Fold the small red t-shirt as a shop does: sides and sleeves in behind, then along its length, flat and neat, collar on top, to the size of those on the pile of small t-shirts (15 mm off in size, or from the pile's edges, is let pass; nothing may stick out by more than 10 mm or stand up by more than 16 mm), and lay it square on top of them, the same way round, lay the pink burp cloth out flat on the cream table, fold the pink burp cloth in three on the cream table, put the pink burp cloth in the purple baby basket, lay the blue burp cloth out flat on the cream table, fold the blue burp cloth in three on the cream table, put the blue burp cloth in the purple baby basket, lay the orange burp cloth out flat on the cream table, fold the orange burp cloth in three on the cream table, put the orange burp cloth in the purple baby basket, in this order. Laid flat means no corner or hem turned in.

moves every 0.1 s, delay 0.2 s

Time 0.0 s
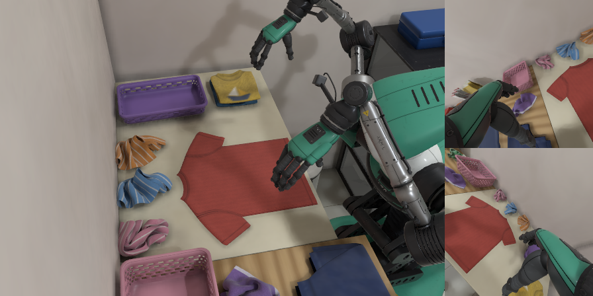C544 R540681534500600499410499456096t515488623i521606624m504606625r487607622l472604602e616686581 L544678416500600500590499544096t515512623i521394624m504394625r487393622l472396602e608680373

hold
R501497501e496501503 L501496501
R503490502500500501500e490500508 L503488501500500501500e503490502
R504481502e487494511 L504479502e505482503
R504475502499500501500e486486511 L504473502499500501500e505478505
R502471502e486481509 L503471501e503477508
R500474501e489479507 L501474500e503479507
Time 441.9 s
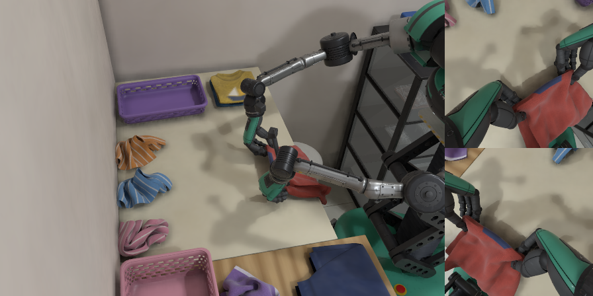C544 R539742495568572484428561466003t515533625i522551626m504552625r488547621l473549610e594685559 L547742461556572541579439498002t515465625i522447626m503448625r488453622l473451609e620692415

R494502499t502522492 L494502498m501505498
R496500499t501517494i499493497m500497498r500503500l499503500 L496500499t501484495i499508497m501502499r500497500l499497501
R497499500t500511497i499501500m500500499r500506500l499506500 L497499500t501491497i499502498m501499499r500494500l499495500
R498498500t500501499i499509500m500509500r500513501l500510500 L498498500t500502499i499490500m500491500r500484502l499486501
R499498500t500506499i500507501m500503500r500506500l500505500 Lt500497499i499498499m500496500r500493500l501494500
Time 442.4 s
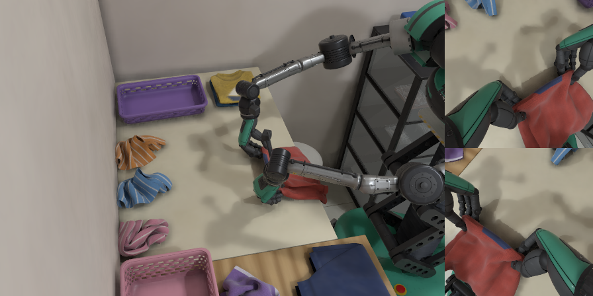C544 R535743495568572484428561467003t515533625i522551626m504552625r488548621l473549610e593684555 L543743460557571541579439498003t515465625i522447626m504448625r488452622l472451609e617689418

R499498499t500500499i500508498m500507500r500508500l500506500 L499498499t500504500i499494499m500492500r500492499l501492500
R498498499t500501500i500505498m500502500r500502500l500504500 L498498499t500503500i500497499m500497500r500498499
R495498500500500501500t500494499i499509497m500507500r500507500l500509500 L495498498500500501500t500509500i500491499m500492500r500492500l500491500
R492498500500500502500t500497500i500502500m500502500r500502500l500504500 L492498497500500503500t500503500i500498500m500498500r500497500l500496500
R489497500499500503500t500493500i500504501m500506500r500507500l500508500 L489497496499500504500t500506500i500495501m500494500r500493500l500493500
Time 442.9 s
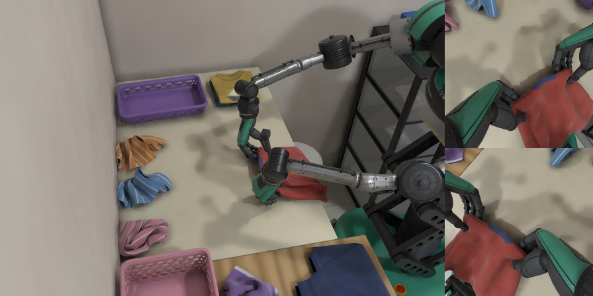C544 R534743494568572485428561467011t515535624i521561625m504560625r488560622l472560609e592684553 L542742460556572541579439498013t515467624i521439625m504439625r487439621l472438609e616688419

R487496500499500504500i500501501m500503500l500504500 L488496495499500504500t500503500i500498501m500497500r500497500l500496500
R486497500499500505500t500491500i500507500m500508500r500509500l500509500 L487496495499500504500t500508500i500493500m500492500r500492500l500492500
R486497500499500504500t500498500i500501500m500502500r500502500l500502500 L487497494499500504500t500502500i500499500m500499500r500499500l500498500
R488497500499500504500t500494500i500505500m500506500r500505500l500506500 L488497495499500504500t500506500i500494500m500495500r500494500l500495500
R490497500t500495500i500505500m500505500r500505500l500505500 L490497496499499503500m500496500l500496500
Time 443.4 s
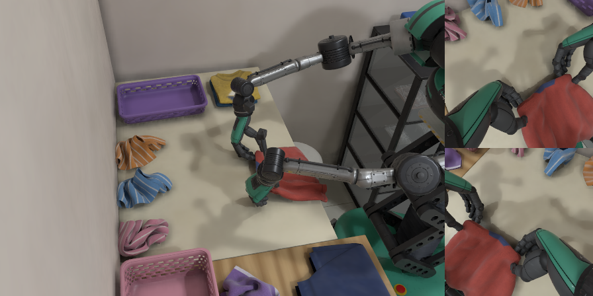C544 R528741494564575484425556466026t515526624i521568625m504567625r488568622l472570610e591682550 L536741457552575540583444498028t515475624i521432626m504431625r487431622l472429610e614684421

R494499500500500502500
L498499500500500501500
L500500499
hold
hold
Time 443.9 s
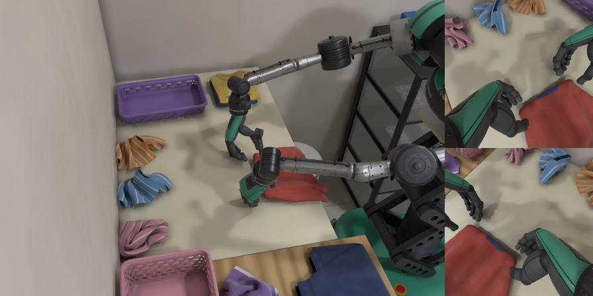C544 R523741494560578483422553465039t515520624i521574625m504574625r487575622l472577610e590681547 L532741456549578540585447499040t515480624i521426626m504426625r487425622l472423610e612680424

R500494501500500503500t500498500i500501500m500502500r500502500l501502500 L500494500499500503500t500502500i500499500m500498500r500498500l500498500
R501488502499500507500t500497500i500502500e504499526 L501489500499500507500i500498500
R501485502499501509500t500497500i500503500m500503500r500503500l500503500 L503486500499500509500t500503500i500497500m500497500r500497500l500497500
R502485502498501509500 L504486499499500508500
R502486502498500508500t500497500i500503500m500503500r500503500l500503500 L503486499498500508500t500503500i500497500m500497500r500497500l500497500e509509479
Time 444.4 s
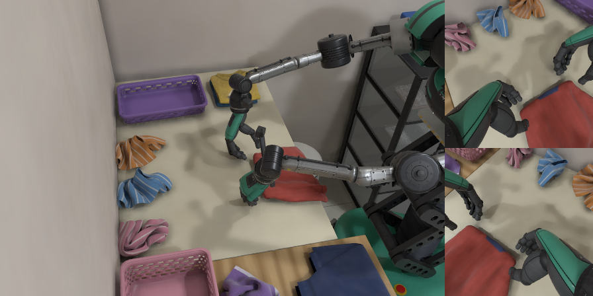C544 R523739494557581483420549465042t515518624i521575625m504576626r487576622l473578610e590681552 L531738455545581539587451500042t515482624i521425626m504424625r487424622l472422610e614684419

R502486502498500508500 L503487499498500508500m500498500r500498500
R502486502498500509500t500496500i500503500m500503500r500503500l500503499 L503487500499500509500t500504500i500497500m500497500r500497500l500497500
R502486502498500510500t501498500 L504487500499500509500t500502500
R503488503498500510500t501496500i500504500m500504500r500504500l500504500 L505488499499501510500t500504500i500496500m500496500r500496500l500496499
R503489503499500510500t500498500i500502500m500502500r500502500l500502500 L504489498498501510500t501502500i500498500m500498500r500498500l500498499
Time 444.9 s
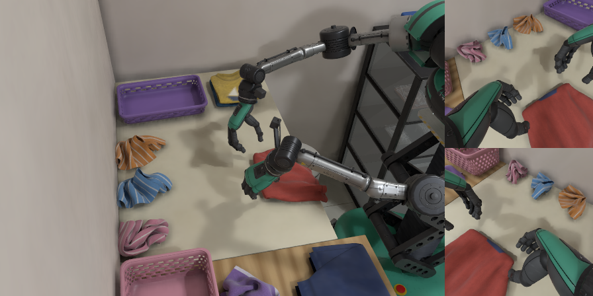C544 R524732495543588479413534464050t514514624i521579625m504580626r487580622l473582609e594681565 L532731455531588536594466502050t515485624i521421626m504420625r487420622l472418610e620690408

R503490503499499510500t500496500i500504500m500504500r500504500l500503500 L504491498498501510500t501504500i500496500m500496500r500496500l501497500
R503491503499498511500t500498500i500502500m500502500r500502500 L505491499497501510500i500498500m500498500r500498500
R505492504499498511500t500496500i500503500m500503500r500503500l501500501 L507492499496502510500t500504500i500497500m500497500r500497500l501500501
R508493505500497511500t500498500l500502500 L509492499496503511500l500498500
R510493506500497512500t500497500i500503500m500503500r500503500l500502500 L512493499496504511500t500503500i500497500m500497500r500497500
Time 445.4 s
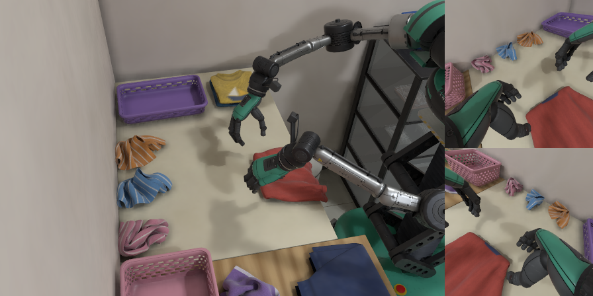C544 R525726497525594477409515462059t515510624i521584625m504584626r487585622l472587609e599680574 L534726454514594531599485501059t515490624i521416626m504416625r487415622l473413609e626694401

R512493507500496513500l500503499 L515494498496504511500l500497499
R515493508500496513500t500497500i500503500m500503500r500503500 L517494498496504511500t500503500i500497500m500497500r500497500l500498499
R517493508500496512500l500502499 L519494499495503512500i500497500r500497500l500497499
R518494509500497512500t500497500i500503500m500503500r500503500 L521494500495503512500t500503500m500497500
R519495509501497513500l500501500 L522495500495504512500t500503500i500498500r500497500l499495498
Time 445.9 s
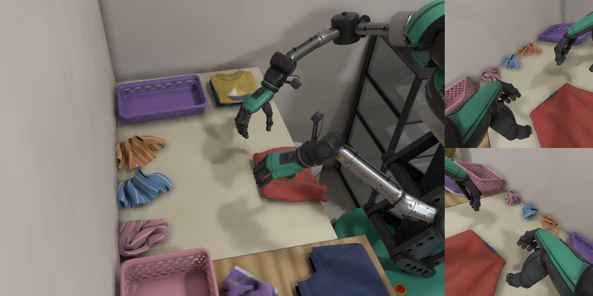C544 R530723500505597477410494456066t515506624i521588625m504588626r487588622l473589609e607679586 L540723453496597523600505495067t515494624i521412626m504412625r487412622l473412609e634698392

R520496509501496513500t500497500i500503500m500503500r500503500 L523496500495504511500i500498500m500498500
R521496508500496513500t500497500l500502500 L523497500495504511500t500503500i500497500m500497500r500497500l500497499
R521497508500496513500t500497500i500502500m500502500r500502500l500503499 L523498501496504512500e522501484
R521498507500496513500t500497500i500502500m500502500r500502500l500504499 L523498501496504512500t500503500i500497500m500497500r500497500l499495498e522501486
R521499506500496512500i500502500m500502500r500502500 L522499502496504511500
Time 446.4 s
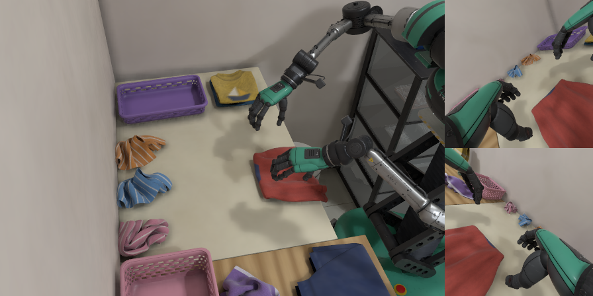C544 R539720505483596477417473451074t515502624i521592625m504592626r487592622l472592608e619675597 L551720452476596514596526488074t515498624i521409626m504409625r487408622l473409609e645701384

R520500505500497512500t500498500i500503500m500503500r500503500l500503499 L520500503496503511500t500503500i500497500m500497500r500497500l500497499
R518501504498499512500t500497500i500503500m500503500r500503500l500504498 L519501503498501511500l500496498
R518502503495500511500m500503500 L519502504501500512500t500503500i500497500m501497500r500497500
R518502503493500510500t500497500i500503500m500503500r500503500l500503499 L518503504503499512500t500503500i500497500m501497500r500497500l500497499
R518503503493501510500t500497500i500503500m500503500r500503500l500502499 L518503504503499511500t500503500m500497500
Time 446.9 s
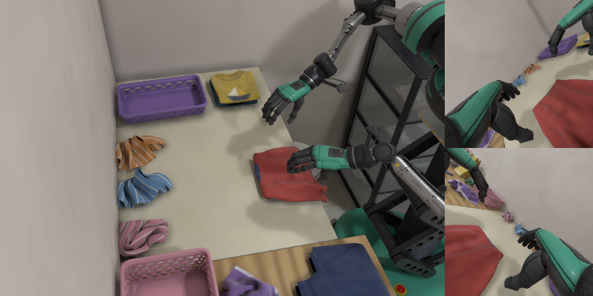C544 R549719508463589474428454447082t515498624i521595625m504595626r487596622l472596607e630670605 L561719454456589510587545480083t515502624i521404626m503404625r487404622l472404607e657703379

R517503502494501509500t500497500i500503500m500503500r500504500l500502499 L517503503502499510500t500503500i500498500m500497500r500497500l500498499
R517503502494501509500i500502500m500503500l500502499 L517504504502499510500t500503500i500497500m500497500r500497500l500498499
R517504501494501509500t500497500i500503500m500503500r500503500l499504498 L517505505503499510500m500497500r500497500l500497498
R517505501494500509500m500503500l499504498 L516505505503499510500t500502500i500498500m500497500r501497500l500496498e525508506
R516504501495500508500t500497500i500502500m500503500r500503500 L515505504502499509500t500502500i500499500e523507506
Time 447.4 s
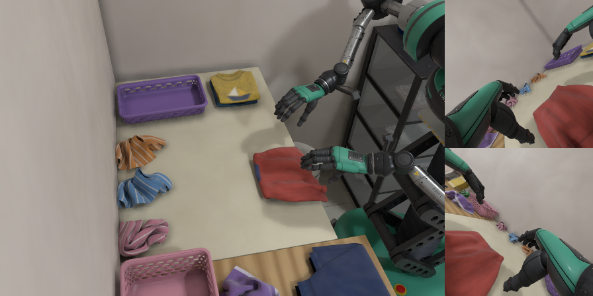C544 R559721509449578464436437455091t515494624i521600625m504600626r487601622l473598606e636666607 L570720456438578513576563483093t515507624i521399626m504400625r487399622l473401605e672708380

R516505501495500508500i500502500m500503500l500503498 L515506504501499509500t500503499i500497499m500497500r500497500l499496498e523507508
R516505501495501507500t500498500r500503500l500503499 L515506505502499509500
R516506500495501507500t500498500i500502500m500502500 L514505505502499508500m500498500
R515506500495500507500i500503499m500502500r501502500l500503498 L514506505502499508500t500502500i500498500m500498500r500498500l500499499
R514506500496500507500l500502499 L513506505502499508500
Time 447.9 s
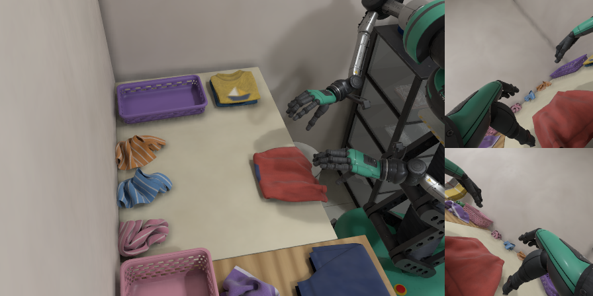C544 R567723510438566458446425463096t515490624i521603625m504604626r487605622l472601604e638667608 L578722458426566514564576487096t515511623i521396625m504396625r487395622l472397603e685713384

R509504500l500501500 L508504503501499505500
hold
R499500500500500500500 L500500500
R499500500
R501501500 L501501500
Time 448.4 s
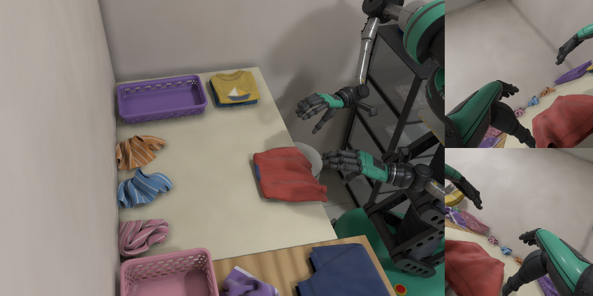C544 R573725510432557455453418468096t515488623i522606624m504606626r488607622l472604602e639671608 L583724460419557515556582490096t515513623i521395625m504394626r487393622l473399604e693715388

R507510502499502501500 L506509499500498501500
R512520503499505502500 L512518497500496502500
R513527503499507502500 L514524497500494502500e511502506
R511529502499507502500 L511527498500493502500
R505535501499506502500 L505530499500494503500
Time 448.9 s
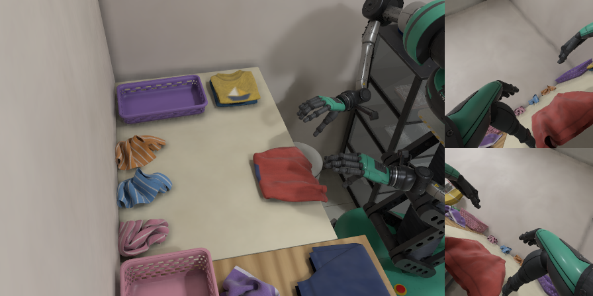C544 R575729511429556456453417470096t515488623i522606624m504606626r488607622l472604602e640675607 L585728460418556512556583492096t515512623i521395625m504394626r487393622l473399604e695715389

R499538499499504502500e504533486 L500533500500496502500
R492538496 L491533501500497501500
R486533494 L483529501
R481522492 L478519501
R478509490500501499500 L476509502
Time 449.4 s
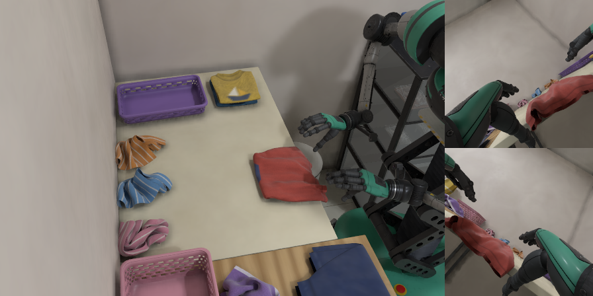C544 R576747510424552462454415476096t515488623i522606624m504606626r488607622l472604602e643692600 L587744459415553505553585497096t515512623i521395625m504394626r487393622l473399604e695718395

R475503489 L475503502
R475501489t500503501i500497501m500498500r500497500l500498501 L476501501t500495502i500503501m500503500r500503500l499500500
R485497493t500506502i500499501m500499500r500496500 L486499501i500504501m500505500r500505500
R496493498t500510503i499497501m500498500r500495500l500497502 L497497500t500493502i500505501m500507500r500507500l499502501
R502492501t500505501i500495501m500496500r499498500l500499501 L503496500t500495500i500502500r500504500l500502501
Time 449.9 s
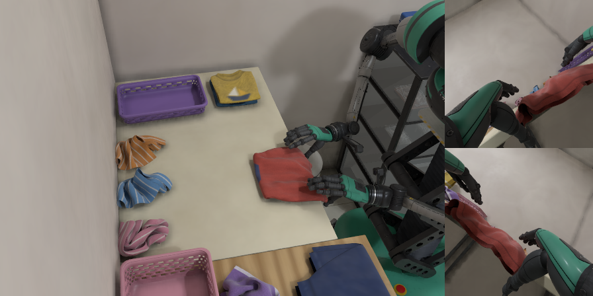C544 R564753505424553462453415476096t515489623i521605624m504606626r488606622l472604603e640701593 L574750460415553504553585497096t515511623i521396625m504394625r487394622l473400604e687723400

R503492501t500503500i500493501m500493500r499496500l500497502 L504496500t500494500i500501499m500506500r500506500l500504502
R503493501i500496500m500490500r500496500 L504497500t500492499i500503498r500510500l500504502
R503494501t500503499i500495499m500494499r500494500l500495502 L504497499t500495500i500492498m500507500r500511500l500505502
R503495502t500508499i500492499m500496499r500490500l501491504 L504497499t500492500i500490497m500510500r500511500l500504502
R504496502t500510500i500490500m500494500r500489500 L504497500t500493500m500512500r500505500l500506501
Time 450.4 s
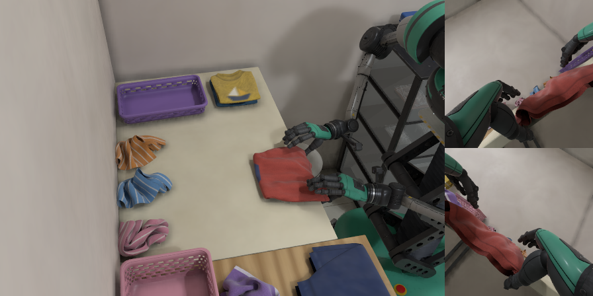C544 R564750504424553462453415476085t515497625i521597626m504598626r487599622l472600605e640699595 L574748460415553504553585497080t515500625i521406628m504404625r487404622l472406607e687722400

R505496502t500511500i500490500m500489500r500489500l500492502 L504497500t500489500m500512500r500504500l500508501
R505496502t500506500i500493500m500488500r500495500l500490501 L504498500t500499500i500499500m500500499r500496500l500497499
R505497503t500509500i500490500m500488500r500493500l500489500 L504498500t500494500i500503501m500500499r500498500l499494498
R506498503t500510500i500493500m500489500r500493500l500494500 L504499500t500498500i500501499m500505500r500505500l499497498
R507499503t500510500i500490500m500488500r500489500l500492500 L504500499t500492500i500507500m500512501r500511500l500507499
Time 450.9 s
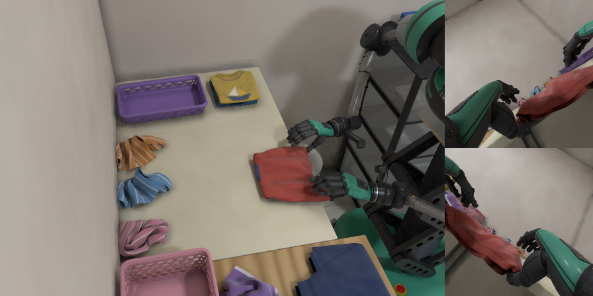C544 R566748505424553462453415476059t515510625i521584625m504585625r487585622l473586609e641697596 L576747460415553504553585497065t515489625i521400626m504418625r488414622l473417611e689722399

R507500503t500510500m500489500r500488500l500492500 L504500499t500490500i500506499m500512501r500511500l500507499
R506501502t500510500i500490500m500489500r500487500l500488500 L504500500t500490500m500512500r500512500l499505498
R505501502t500503500i500495500m500495500r500494500l500495500 L504502500t500498500i500499499m500506500r500506500
R505502502t500504500i500495500m500495500r500494499l500495500 L504503500t500498500i500502500m500506500r500506499l500505500
R505503502t500504500i500495500m500495500r500494500l500495500 L503503499t500497500i500504500m500506500r500506500l500506500
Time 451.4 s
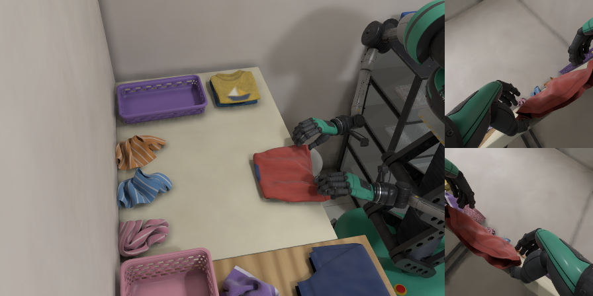C544 R569747507424553462453415476030t515524625i521571625m504567625r487569622l473572609e642695598 L578747460415553504553585497045t515479625i521408626m504430626r488425622l473421609e690721398

R503503502t500505500i500495500r500494500 L502502500i500503500m500506500l500506500
Rt500506500i500495500m500495500r500495500l500495500 Lt500495500i500503500m500506500r500505500l500505500
R500500500t500506500i500495500m500495500r500494500l500495500 Lt500495500i500503500m500506500r500506500l500505500
Rt500506500i500495500m500495500r500494500l500495500 Lt500495500m500506500r500506500l500505500
Rt500506500i500494500m500495500r500494500l500495500 Lt500495500i500503500m500506500r500506500l500505500
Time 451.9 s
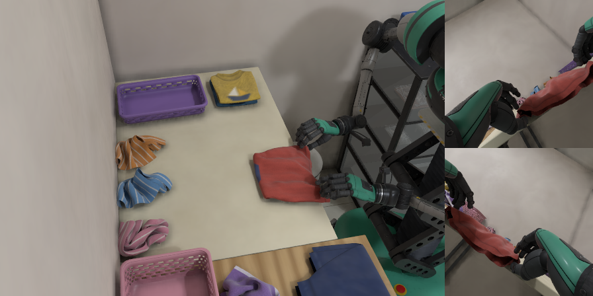C544 R571748508424553462453415477016t515530625i521562625m504559625r487560622l472564609e642695598 L580748460415553504553585497035t515475625i521411626m504439626r488434622l472428609e691721398

Rt500506500i500494500m500495500r500494500l500495500 Lt500495500i500504500m500506500r500506500l500505500
Rt500506500i500494500m500495500r500494500l500495500 Lt500495500m500506500r500506500l500505500
Rt500506500i500494500m500495500r500494500l500495500 Lt500495499i500504499m500506499r500506500l500505500
Rt500508499i500493499m500494500l500495500 Lt500495500i500504500m500505499r500506500l500505500
Rm500497499l500495500 Lt500495500i500505500r500506499l500505500
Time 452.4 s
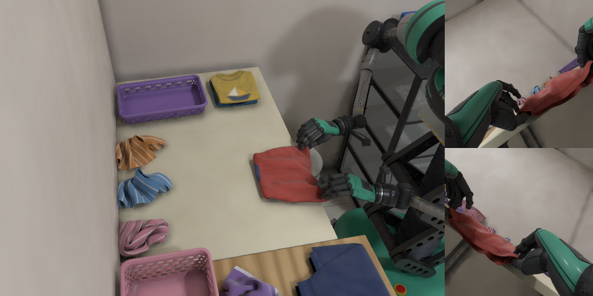C544 R571748508424553462453415477001t515538625i521555626m504552626r487551622l472556609e642695598 L580748460415553504553585497020t515467625i521417626m504448626r487444622l472436609e691721398

Rt501513496i499492498m501495498 Li500505500r500506499l500505500
Rt502521493i499490496m501493496 Lt499494499i500505500l501505500
Rt502525491i498487495m501491495 Lt499493499i500505500r500502500l501505500
Lt499492499i500505500l500505500
Li501505500l500505500
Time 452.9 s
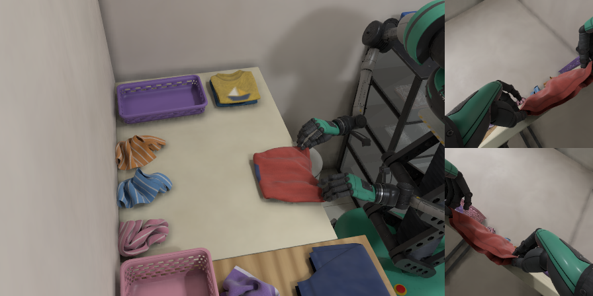C544 R571748508424553462453415477000t515538626i522552626m504551627r487547622l472549609e642695598 L580748460415553504553585497011t516463625i521424625m504451626r487453621l472444609e691721398

Lt499497499i501505500
Li500505500
Lt499503499i500513500m500494498r500491500l500496500
L500499499t499510498i500505500m500485498r500486501l499485501
L499499499t499517498i500497500m501478498r499477502l500482500
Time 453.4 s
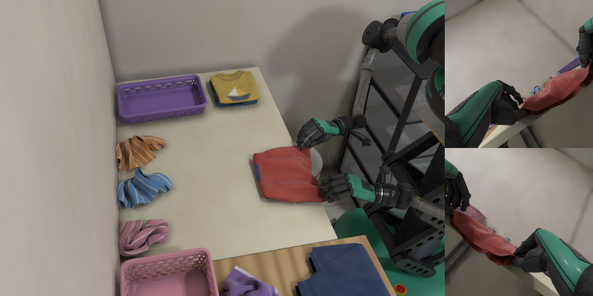C544 R571748508424553462453415477000t514538626i520552626m503551627r487547622l472549609e642695598 L580748460415553504553585497005t516461625i521432625m504450627r487453621l472451609e691721398

L499499500t500517499i500489500m500485499r500486500l501481500
L499498500t500510500m500491500r501492499
Lt500503501m500498501r501495499l500493500
hold
L500500500t500495501i500504500m500501501r500502500l500502500
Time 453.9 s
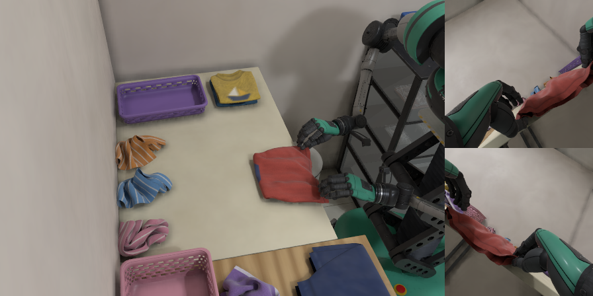C544 R571748508424553462453415477000t514538626i520552626m503551627r487547622l472549609e642695598 L579748459415553504553585497034t515479624i521429626m504429624r487432622l473428610e691721398

Lt500494500i500505500m500505500l500504500
L499500500t500498500i500502500m500501500r500505500l500505500
Lt500493498i500504499m500502499r500506500l500507500
Lt500499500i500501500m500502500r500501500l500501500
Lt500497500i500503500m500501500r500503500l500504500
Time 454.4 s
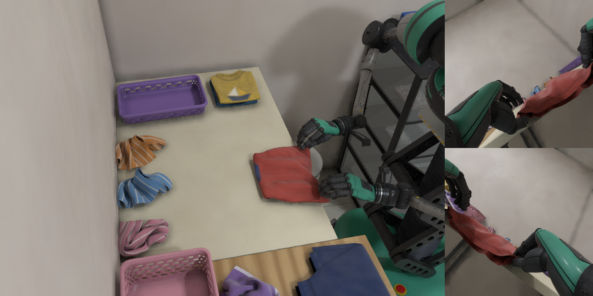C544 R571748508424553462453415477000t514538626i520552626m503551627r487547622l472549609e642695598 L579748459415553504553585497028t515474625i521432626m504431625r488432622l472430610e691721398

Lt500502500i500501500
Lt500496500i500504500m500505500r500503500
Lm500505500
Li500503500m500505500
Lt501495499i500504499m500501500r500504500l500504500
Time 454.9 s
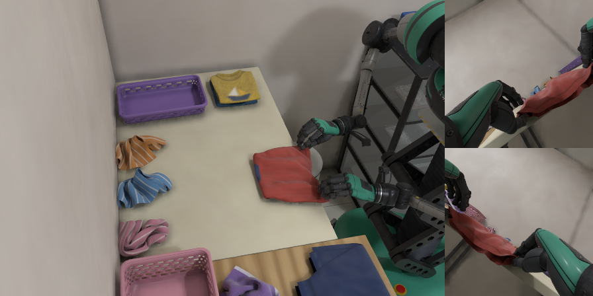C544 R571748508424553462453415477000t514538626i520552626m503551627r487547622l472549609e642695598 L579748459415553504553585497021t515471624i521436626m504434625r488437622l472435610e690721398

Lt501487496i499509498m500503499r500505500l500505500
Lt500498500i500504500m500504500
Lt499500501i500503500m500504500r500504500l500504500
Li500502501m500504500r500505500l500506500
Lt500499501i500504500m500505500r500505500l500506500
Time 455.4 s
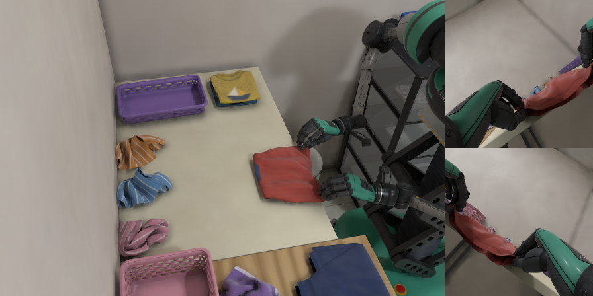C544 R571748508424553462453415477000t514538626i520552626m503551627r487547622l472549609e642695598 L579748459415553504553585497006t515462623i521443625m504440625r488442622l472440610e690721398

Lt500497500i500504500r500506500l501506499
Lt500496500i500505500m500504500r500505500l501506499
Lt500496500i500504500m500505500r500505500
Lt500495500i500506499
Lt500494500m500505500
